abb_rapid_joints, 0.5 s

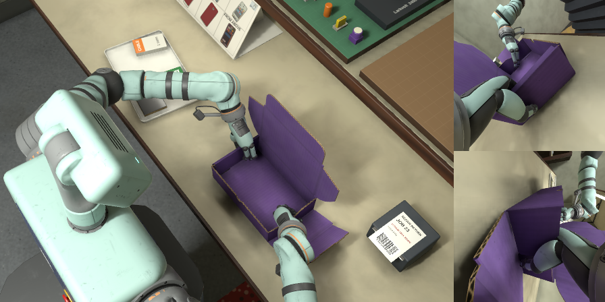R joints 30 44 -49 112 48 -46 -27, 457 -87 16, 64 1 -76, 2 100 3, 2, tips 9 28 104, 17 41 105, 6 44 104. L joints 42 44 -41 89 111 -79 -33, 460 136 24, 0 -5 -100, -1 100 -5, 3, tips 12 -34 102, 13 -49 104, 3 -50 104. Torso joints 295. Base. Camera -35 -471 1312, 31 42 -85, 81 -59 0
T_ROB_R: MoveAbsJ [29.9,44.0,-48.7,112.1,48.0,-45.9,-26.7], vmax, fine, tool0;
T_ROB_R: g_MoveTo 1.5;
T_ROB_R: Set_thumb [9.4,28.3,104.2];
T_ROB_R: Set_index [16.9,40.9,104.6];
T_ROB_R: Set_middle [5.9,43.8,104.0];
T_ROB_L: MoveAbsJ [41.9,43.6,-41.5,89.4,111.0,-78.9,-33.2], vmax, fine, tool0;
T_ROB_L: g_MoveTo 3.4;
T_ROB_L: Set_thumb [12.4,-33.9,101.8];
T_ROB_L: Set_index [13.5,-49.5,104.3];
T_ROB_L: Set_middle [3.2,-50.4,103.9];
Set_torso [294.6];
Set_base [0.0,0.0,0.0];

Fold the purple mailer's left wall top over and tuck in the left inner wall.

T_ROB_R: MoveAbsJ [29.4,43.6,-49.0,111.0,47.1,-44.8,-27.6], vmax, fine, tool0;
T_ROB_R: g_MoveTo 30.5;
T_ROB_R: Set_thumb [14.0,16.5,104.3];
T_ROB_R: Set_index [17.6,65.9,104.2];
T_ROB_R: Set_middle [5.2,54.8,105.0];
T_ROB_L: MoveAbsJ [42.0,43.6,-41.5,89.4,111.0,-78.9,-33.0], vmax, fine, tool0;
T_ROB_L: g_MoveTo 0.2;
T_ROB_L: Set_thumb [14.2,-54.9,91.0];
T_ROB_L: Set_index [16.9,-33.5,96.7];
T_ROB_L: Set_middle [4.3,-42.4,99.9];
Set_base [0.1,0.0,0.0];
